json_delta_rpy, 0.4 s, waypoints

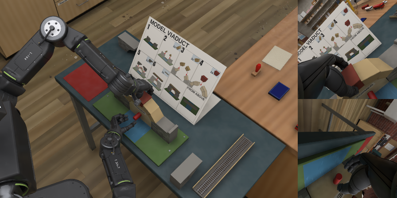R 503 102 64, 91 34 -24, -41 85 -34, 40, tips 13 13 105, 20 65 106, 5 66 106, -8 34 56, -18 33 50. L 580 137 145, 0 1 -100, -91 -42 -1, 45, tips 13 -9 105, 20 -66 105, 6 -66 105, -9 -36 47, -18 -35 43. Base. Camera 359 -555 1177, 19 54 -82, 94 -34 -1

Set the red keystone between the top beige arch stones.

{"right": {"position": {"x": 33.5, "y": 12.1, "z": -10.4}, "rotation": {"roll": 0.3, "pitch": -0.6, "yaw": 0.0}, "grip": 0.37, "thumb": {"thumb_x": 0.1, "thumb_y": 3.7, "thumb_z": -0.2}, "index": {"index_x": 0.0, "index_y": -3.6, "index_z": -0.3}, "middle": {"middle_x": 0.0, "middle_y": -3.5, "middle_z": -0.3}, "ring": {"ring_x": 0.0, "ring_y": 0.0, "ring_z": -1.0}, "little": {"little_x": 0.9, "little_y": 0.0, "little_z": -0.2}}, "left": {"position": {"x": 0.3, "y": 0.0, "z": -0.7}, "grip": 0.59, "thumb": {"thumb_x": 0.0, "thumb_y": 1.1, "thumb_z": 0.0}, "index": {"index_x": -0.1, "index_y": -1.1, "index_z": 0.0}, "middle": {"middle_x": -0.2, "middle_y": -1.1, "middle_z": 0.0}, "ring": {"ring_x": -0.3, "ring_y": 0.6, "ring_z": -0.2}, "little": {"little_x": 0.3, "little_y": 0.0, "little_z": -0.1}}, "base": {"forward": -0.1, "left": 0.1, "turn_left": 0.0}}
